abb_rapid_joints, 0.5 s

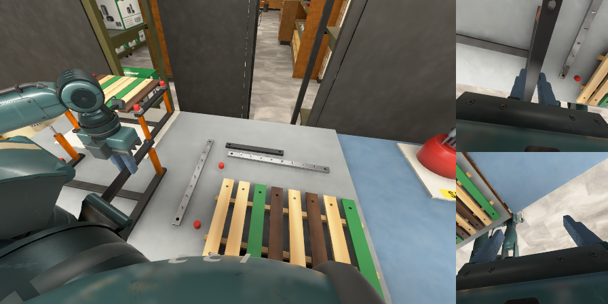R joints -9 99 26 121 -73 99 -145, 329 -378 260, 0 0 -100, 0 -100 0, 110. L joints 95 111 -93 136 90 -92 43, 241 417 155, 1 0 -100, 30 -95 0, 21. Torso joints 385. Base. Head 30 45. Camera 100 40 516, 62 35 -70, 49 -87 0
T_ROB_R: MoveAbsJ [-9.0,99.4,25.6,121.2,-73.4,98.9,-144.6], vmax, fine, tool0;
T_ROB_R: g_MoveTo 110.0;
T_ROB_L: MoveAbsJ [95.0,110.7,-93.2,135.8,89.6,-91.9,42.5], vmax, fine, tool0;
T_ROB_L: g_MoveTo 21.1;
Set_torso [385.2];
Set_base [0.0,0.0,0.0];
Set_head [29.6,44.7];

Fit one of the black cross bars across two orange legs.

T_ROB_L: MoveAbsJ [93.6,110.8,-95.1,135.8,87.6,-89.2,42.5], vmax, fine, tool0;
T_ROB_L: g_MoveTo 0.4;
Set_base [-0.1,0.0,0.0];
